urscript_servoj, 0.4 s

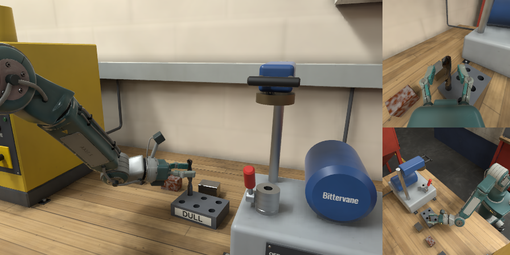R joints -9 36 104 62 -56 145, 671 -50 993, 76 -63 -17, -64 -77 -1, 44. Camera 76 -423 1315, 82 50 -27, 52 -85 -1
servoj([-0.1491, 0.6332, 1.8124, 1.0783, -0.9834, 2.5381])
rq_move(96)

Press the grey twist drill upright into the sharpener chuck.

servoj([-0.1495, 0.6323, 1.8117, 1.0810, -0.9812, 2.5361])
rq_move(255)
